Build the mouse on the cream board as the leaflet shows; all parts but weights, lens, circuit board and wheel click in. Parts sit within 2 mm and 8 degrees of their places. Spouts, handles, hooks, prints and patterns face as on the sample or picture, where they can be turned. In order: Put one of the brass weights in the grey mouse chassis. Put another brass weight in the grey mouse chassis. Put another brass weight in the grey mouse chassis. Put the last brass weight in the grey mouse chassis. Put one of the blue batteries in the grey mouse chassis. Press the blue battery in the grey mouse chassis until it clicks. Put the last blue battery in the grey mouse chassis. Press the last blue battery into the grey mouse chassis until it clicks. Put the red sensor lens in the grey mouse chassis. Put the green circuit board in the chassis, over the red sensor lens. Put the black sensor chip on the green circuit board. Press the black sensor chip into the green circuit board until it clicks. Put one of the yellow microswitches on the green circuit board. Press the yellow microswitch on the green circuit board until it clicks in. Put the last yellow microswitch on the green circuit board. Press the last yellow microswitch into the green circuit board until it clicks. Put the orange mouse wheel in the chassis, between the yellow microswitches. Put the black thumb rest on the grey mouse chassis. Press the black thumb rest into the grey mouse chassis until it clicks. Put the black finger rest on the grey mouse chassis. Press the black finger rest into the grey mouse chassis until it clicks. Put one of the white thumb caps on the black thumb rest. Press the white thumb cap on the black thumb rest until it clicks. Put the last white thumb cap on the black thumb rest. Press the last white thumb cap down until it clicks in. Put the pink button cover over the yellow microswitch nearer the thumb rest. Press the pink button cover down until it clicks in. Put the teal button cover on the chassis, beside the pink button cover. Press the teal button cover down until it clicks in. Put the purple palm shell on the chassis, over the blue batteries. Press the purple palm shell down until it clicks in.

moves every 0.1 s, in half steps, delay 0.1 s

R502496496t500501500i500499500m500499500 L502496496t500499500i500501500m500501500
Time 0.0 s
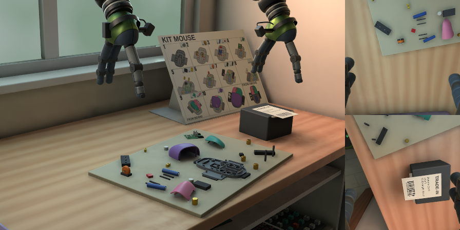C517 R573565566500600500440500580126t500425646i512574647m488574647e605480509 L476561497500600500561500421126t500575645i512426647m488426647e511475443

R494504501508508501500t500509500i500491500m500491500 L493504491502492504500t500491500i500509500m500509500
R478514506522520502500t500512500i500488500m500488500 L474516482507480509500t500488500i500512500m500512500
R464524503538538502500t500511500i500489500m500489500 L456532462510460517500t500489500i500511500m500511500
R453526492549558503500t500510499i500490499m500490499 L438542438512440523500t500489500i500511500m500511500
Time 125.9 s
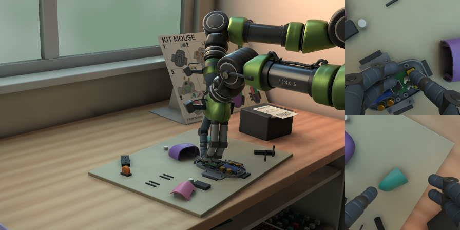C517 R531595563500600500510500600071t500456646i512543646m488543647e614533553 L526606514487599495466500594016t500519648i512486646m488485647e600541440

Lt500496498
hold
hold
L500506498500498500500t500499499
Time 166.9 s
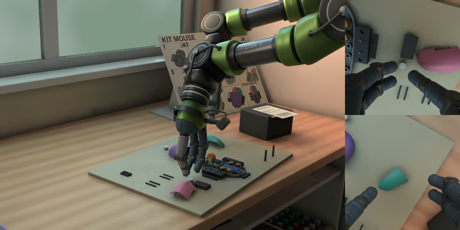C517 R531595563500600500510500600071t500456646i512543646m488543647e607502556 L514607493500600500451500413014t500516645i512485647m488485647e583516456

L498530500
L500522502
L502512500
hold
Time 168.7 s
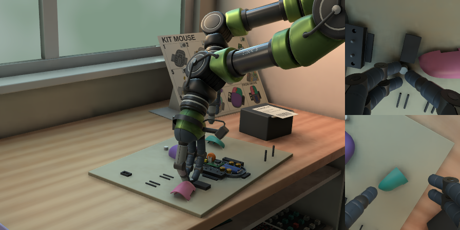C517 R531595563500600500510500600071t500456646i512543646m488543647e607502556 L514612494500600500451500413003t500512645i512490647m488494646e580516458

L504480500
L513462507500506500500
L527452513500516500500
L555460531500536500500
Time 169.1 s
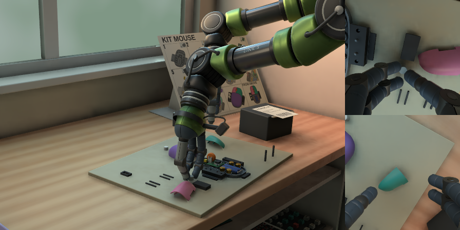C517 R531595563500600500510500600071t500456646i512543646m488543647e607502556 L514609494500600500451500413002t500511645i512490647m488495646e582516457

L576480543500552500500
L579500545500550500500
L564510536500536500500
L538510521500520500500
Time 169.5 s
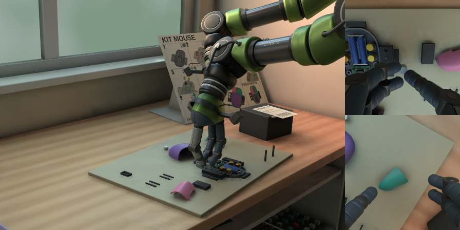C517 R531595563500600500510500599071t500456646i512543646m488543647e607502556 L525604500500600500431500428002t500511645i512490647m488495646e588516451

L519506508
hold
hold
hold
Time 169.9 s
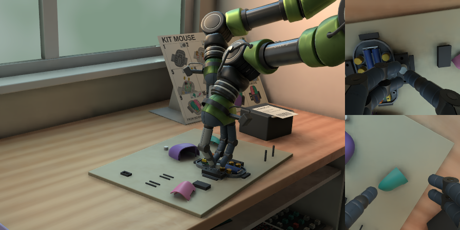C517 R531595563500600500510500599071t500456646i512543646m488543647e607502556 L530606503500600499424500434002t500511645i512490647m488495646e589516450

L502502500503498506500
L500506502505498510500
L500510502
L502510500
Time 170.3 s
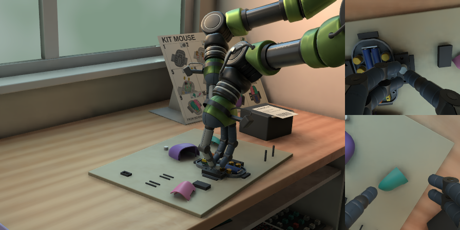C517 R531595563500600500510500600071t500456646i512543646m488543647e607502556 L530606503497600501425498434002t500511645i512490647m488495646e590516449

L502510500
L502508500
hold
L502502500
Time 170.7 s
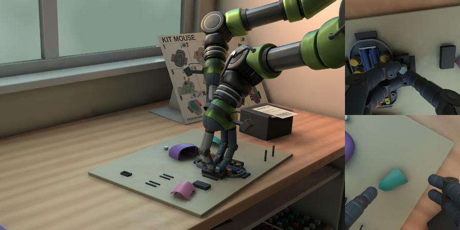C517 R531595563500600500510500599071t500456646i512543646m488543647e607502556 L530608503496600502425498434002t500511645i512490647m488495646e590516449

hold
hold
Lt500498499i500504499
Lt500499500i500501500
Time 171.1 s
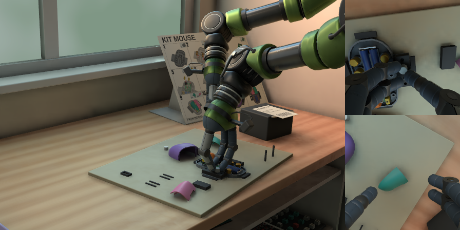C517 R531595563500600500510500600071t500456646i512543646m488543647e607502556 L530608503496600502425498434002t500511645i512490647m488495646e590516450

Lt500501500i500499500m500499500
Lt500502500i500498500m500497500
Lt500504500i500496500m500496500
Lm500496500
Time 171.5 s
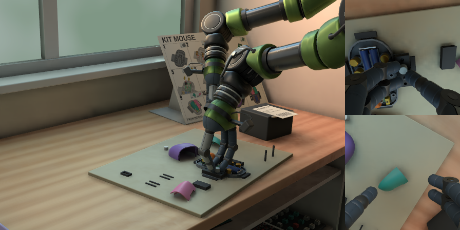C517 R531595563500600500510500599071t500456646i512543646m488543647e607502556 L530608503496600502425498434004t500512646i512488647m488494646e590516450

Lt500503500i500496500
Lt500501500
Lt500499500i500496500
Lt500499500i500499500m500497500
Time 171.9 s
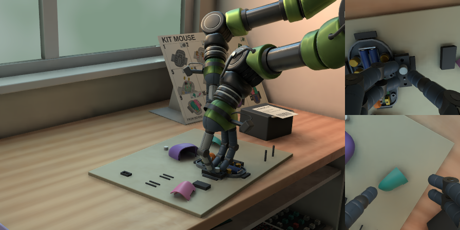C517 R531595563500600500510500599071t500456646i512543646m488543647e607502556 L530609503496600502425498434011t500516646i512485647m488491646e589516450

L500496500i500501500m500497501
L500488500m500497501
L504480500m500498501
L516476502498500496500
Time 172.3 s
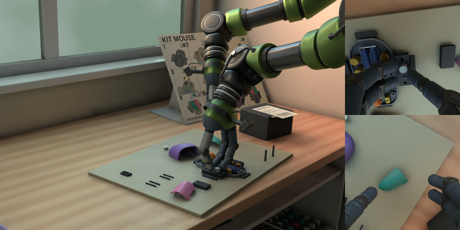C517 R531595563500600500510500599071t500456646i512543646m488543647e607502556 L530607504496600502425498434011t500515646i512485647m488488646e590516449

L527478508497500492500i500501500m500499500
L523486508497500492500m500499500
L515492505
hold
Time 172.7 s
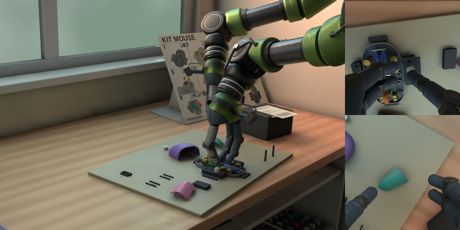C517 R531595563500600500510500600071t500456646i512543646m488543647e607502556 L533604504499600500425500434011t500515646i512486647m488487647e590516448

L502498500
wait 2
L502506498500498500500
L502512498
L502516500
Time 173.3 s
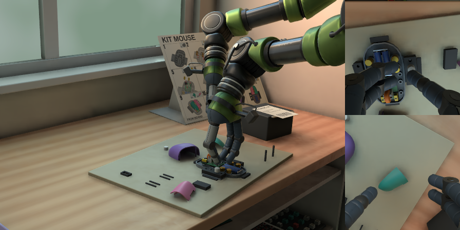C517 R531595563500600500510500600071t500456646i512543646m488543647e607502556 L533604505500600500425500434011t500515646i512486647m488487647e590516449

L502514500
L502514500
L504518498
L504522498
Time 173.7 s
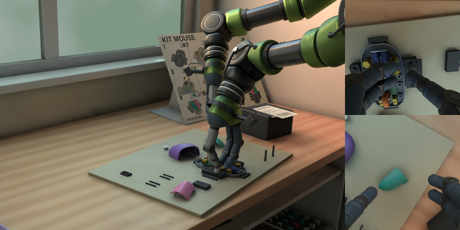C517 R531595563500600500510500600071t500456646i512543646m488543647e607502556 L533606504500600500426500433011t500514645i512486647m488487647e589516450

L506526497t500501501
Lt500502502
L506522499
L506512499t500504503
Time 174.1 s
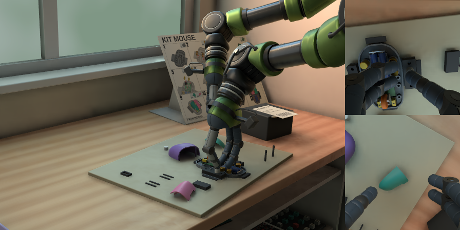C517 R531595563500600500510500600071t500456646i512543646m488543647e606502556 L533607504498600500426498433009t500513644i512486647m488487647e589516450

L504498502
L504486500
L504478500t500504503
L504480498
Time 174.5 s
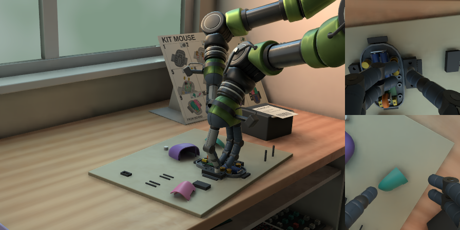C517 R531595563500600500510500599071t500456646i512543646m488543647e607502556 L533606505499600500426499433011t500515646i512486647m488487647e589516450

L504486498t500499500
Lt500498499
hold
Lt500499499
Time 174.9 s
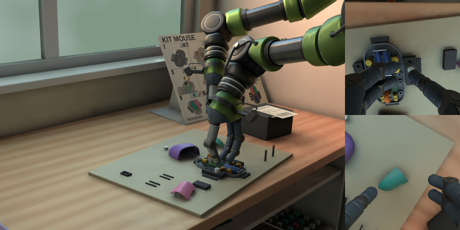C517 R531595563500600500510500599071t500456646i512543646m488543647e607502556 L533604504500600500426500433013t500516647i512486647m488487647e590516448

Lt500499499
hold
hold
R502496498e502508500 L502498500e500506500
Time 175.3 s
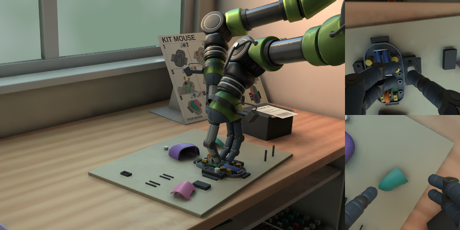C517 R531595563500600500510500600071t500456646i512543646m488543647e607502556 L533604504500600500426500433011t500515646i512486647m488487647e590516448

Re508522497 Le502516498
Re514536495 Le503528494
Re516546495 Le505536491
Re518552494 Le505542491
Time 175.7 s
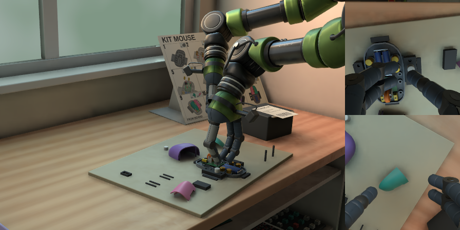C517 R531595563500600500510500600071t500456646i512543646m488543647e608505555 L533604505500600500426500433011t500515645i512486647m488487647e591518448

Re516556495 Le505546491
R502498500e514556497 Le505546491
Re512552497 Le505544493
R502500500e508544497 Le504540496
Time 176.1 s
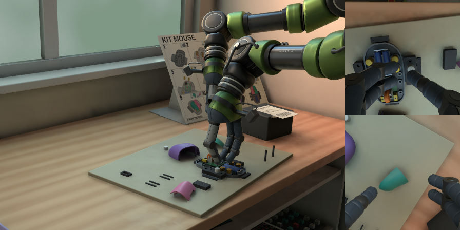C517 R531595563500600500510500600071t500456646i512543646m488543647e612515554 L533604504500600500426500433011t500515645i512486647m488487647e592526446

Re504536500 Le502534498
L502500500
Re500514500 Le500514500
hold
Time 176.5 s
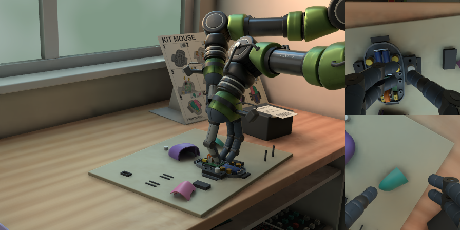C517 R531595563500600500510500600071t500456646i512543646m488543647e613522554 L533604505500600500426500433011t500515645i512486647m488487647e593532445

L502502498
hold
hold
hold
R522488496 L486478519t500502500i500499500m500498500
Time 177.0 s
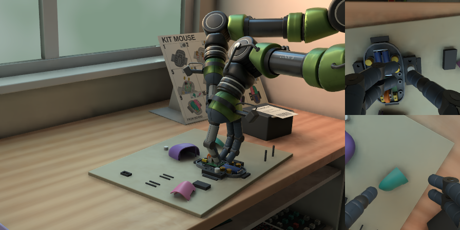C517 R531595563500600500510500600071t500456646i512543646m488543647e613523554 L533604504500600500426500433011t500515645i512486647m488487647e593533445

R543480492 L466458541
R567482486 L442456570
R577494483 L428472589
R571510485 L417486600500502500500
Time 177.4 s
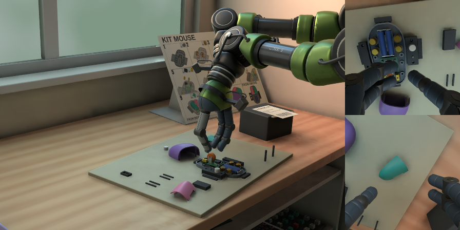C517 R538592562500600500510500600071t500456646i512543646m488543647e620526552 L527598512500600500426500433014t500516645i512485647m488485647e589533450

R555518489 L413494605
R531516493 L413498603
L419504598500502502500
L429518583
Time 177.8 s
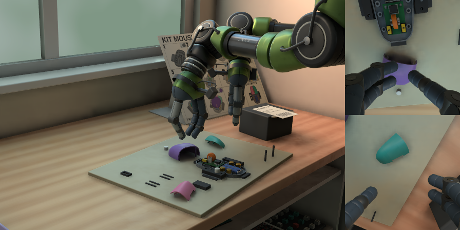C517 R547595560500600500510500600071t500456646i512543646m488543647e630530549 L511598530500600500425500434014t500516645i512485647m488485647e575531470

L444532568
L457542552500500500500
L466542541
L480530524
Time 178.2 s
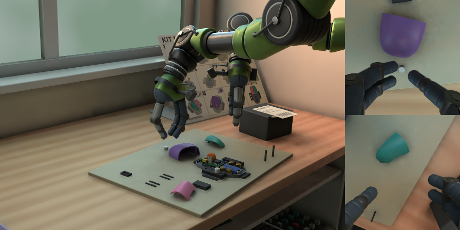C517 R547595560500600500510500600071t500456646i512543646m488543647e630530548 L501604542500600499425500434014t500516645i512485647m488485647e564523486

L491514511
hold
hold
hold
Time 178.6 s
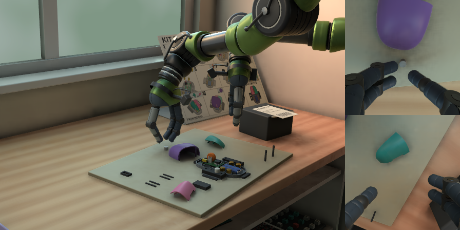C517 R547595560500600500510500600071t500456646i512543646m488543647e630530548 L499607545500600500425500434014t500516645i512485647m488485647e559519491

hold
hold
L502514498
L504526498
L504528498
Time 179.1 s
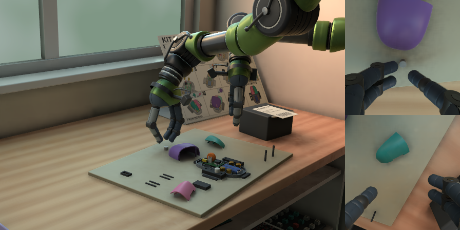C517 R547595560500600500510500600071t500456646i512543646m488543647e630530548 L499607545500600500425500434014t500516645i512485647m488485647e559519491

L502520498
L502510498
L502504498
hold
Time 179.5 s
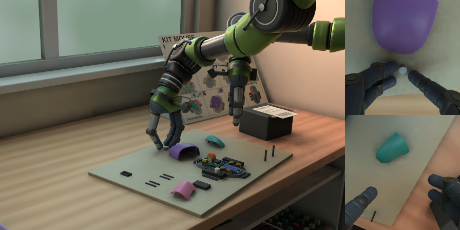C517 R547595560500600500510500600071t500456646i512543646m488543647e630530548 L499612545500600500425500434014t500516645i512485647m488485647e558518493

hold
Lt500496500i500505500m500504500
Lt500495500i500506500m500505500
Lt500495500m500505500
Lt500495500i500507499m500505500
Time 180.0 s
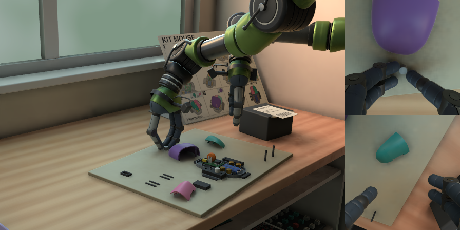C517 R547595560500600500510500600071t500456646i512543646m488543647e630530548 L499612545500600500425500434008t500513645i512489647m488488647e558518493

Lt500499500i500502499m500505500
Lm500505500
Lt500498499i500503498m500501499
Lt500496499i500505499m500501499
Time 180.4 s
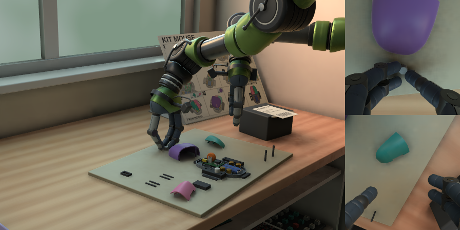C517 R547595560500600500510500600071t500456646i512543646m488543647e630530548 L499612545500600500425500434004t500512646i512489647m488493647e558518493

hold
Lt500496499
hold
hold
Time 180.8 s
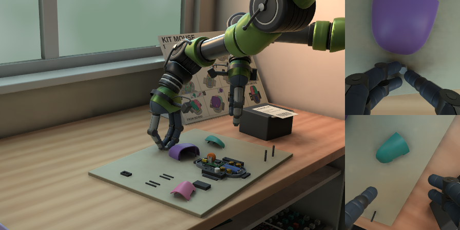C517 R547595560500600500510500600071t500456646i512543646m488543647e630530548 L499612545500600500425500434002t500511646i512490648m488493646e558518493

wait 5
L502492498
L502480498
L504456496
L509438489
